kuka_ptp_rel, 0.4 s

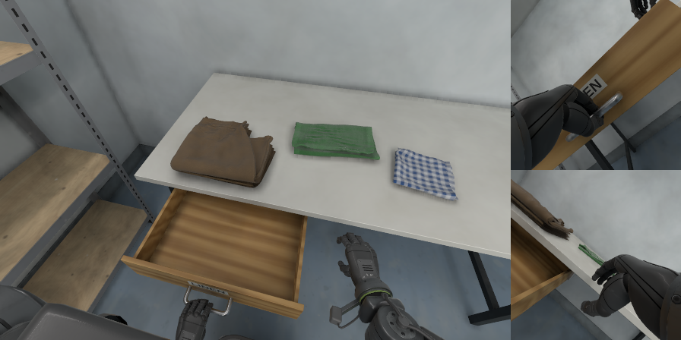R joints 6 55 -62 132 -40 -55 87, 394 -131 827, 51 17 -85, 84 14 53, 39, tips 12 14 105, 17 65 105, 3 66 105, -11 65 102, -23 67 92. L joints -32 34 -51 92 -113 -68 134, 224 173 679, 75 0 -67, -67 0 -75, 0, tips 13 -37 102, 18 -44 104, 4 -43 103, -10 -44 102, -23 -51 92. Torso joints 719. Base. Head 14 49. Camera 129 19 1386, 64 16 -75, 25 -97 0

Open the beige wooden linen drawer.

R: PTP_REL {A1 -0.03, A2 -0.01, A3 -0.01, A4 -0.04, A5 -0.07, A6 0.02, A7 0.04}
R: GRIP(39.5)
L: PTP_REL {A1 -0.66, A2 -0.19, A3 0.33, A4 -0.22, A5 -0.70, A6 -0.18, A7 0.40}
